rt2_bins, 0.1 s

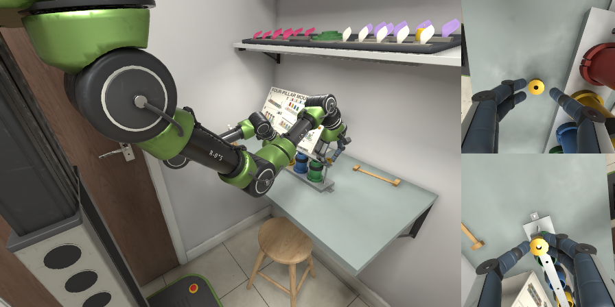R 724 -150 995, -2 -2 -100, -96 27 1, 20, tips 0 -19 145, 12 17 146, -12 19 147. L 635 77 897, 0 0 -100, 100 7 0, 36, tips 0 27 146, 12 -26 147, -12 -26 147. Base. Camera 51 -568 1484, 43 74 -52, 84 -54 -8

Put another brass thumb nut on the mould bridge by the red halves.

0 128 128 128 128 128 128 244 128 128 128 128 128 128 128 128 128 128 128 125 128 128 128 182 128 128 128 128 128 128 128 128 128 128 128 128
